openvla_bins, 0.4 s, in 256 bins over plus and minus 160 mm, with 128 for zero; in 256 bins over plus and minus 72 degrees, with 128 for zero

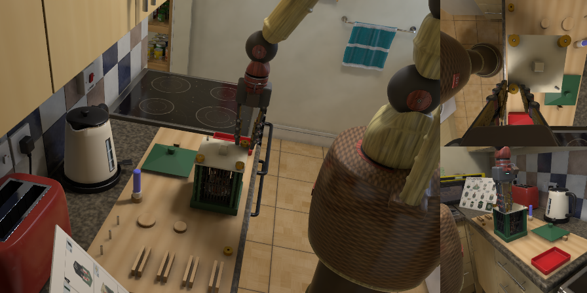R 74 -22 1213, -12 83 54, -99 -16 3, 30. Camera 1738, 11 -84 -54

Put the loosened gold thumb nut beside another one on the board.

128 128 128 118 198 172 58
